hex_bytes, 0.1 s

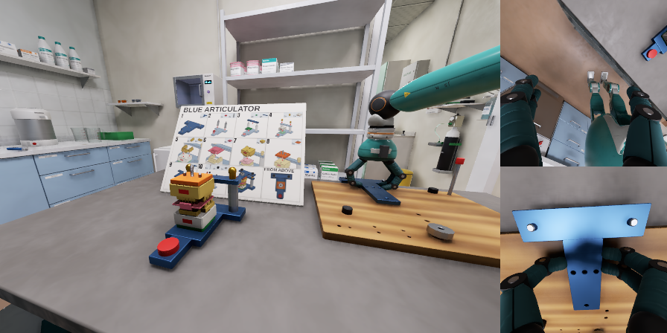R 355 186 462, 0 100 0, 97 0 -25, 43, tips 0 -30 129, 12 30 131, -12 30 131. L -326 -27 79, 0 100 0, 91 0 41, 126, tips 0 75 145, 12 -74 147, -12 -74 147. Base. Head -24 14. Camera 205, 0 25 97, 100 0 0

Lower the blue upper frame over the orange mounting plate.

8007FE75C800800800C72800800800800800800800800800800800800800800800000800800800800800800800800800800800800800800
